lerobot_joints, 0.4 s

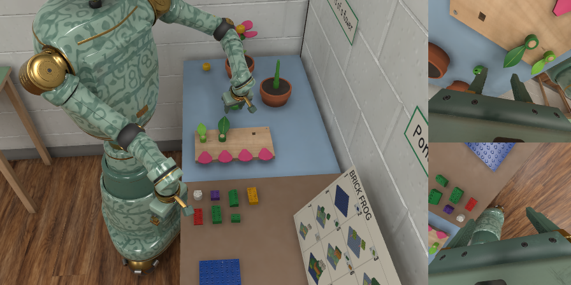R joints 40 -20 27 93 73 161 78, 477 -268 926, -5 0 -100, 0 -100 0, 110. L joints 44 48 -63 104 112 -136 66, 344 306 860, -32 23 -92, -57 -82 -1, 51. Torso joints 384. Base. Camera 949 -703 1896, -40 56 -72, 84 55 -3
{"right_j1.pos": 39.7, "right_j2.pos": -19.7, "right_j3.pos": 27.1, "right_j4.pos": 93.1, "right_j5.pos": 72.9, "right_j6.pos": 161.4, "right_j7.pos": 78.1, "right_grip.pos": 100, "left_j1.pos": 43.9, "left_j2.pos": 48.3, "left_j3.pos": -62.7, "left_j4.pos": 103.6, "left_j5.pos": 112.3, "left_j6.pos": -135.9, "left_j7.pos": 66.1, "left_grip.pos": 46, "t1.pos": 384.4, "forward.pos": 0.0, "left.pos": 0.0, "turn_left.pos": 0.0}

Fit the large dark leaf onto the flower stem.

{"right_j1.pos": 39.7, "right_j2.pos": -19.8, "right_j3.pos": 27.1, "right_j4.pos": 93.2, "right_j5.pos": 72.7, "right_j6.pos": 161.4, "right_j7.pos": 78.0, "right_grip.pos": 100, "left_j1.pos": 44.1, "left_j2.pos": 32.2, "left_j3.pos": -75.3, "left_j4.pos": 97.3, "left_j5.pos": 102.4, "left_j6.pos": -142.9, "left_j7.pos": 57.4, "left_grip.pos": 46, "t1.pos": 384.1, "forward.pos": 0.1, "left.pos": 0.2, "turn_left.pos": 0.0}
